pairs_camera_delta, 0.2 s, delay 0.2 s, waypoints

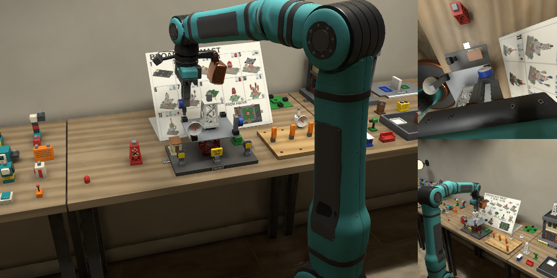R -72 -117 1344, -4 88 47, -26 -46 85, 13. Camera 707, 0 -88 -48

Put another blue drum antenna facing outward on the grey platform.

position x=+0 y=+5 z=+3 rotation rx=+0.0 ry=-0.7 rz=-0.5 grip=-13
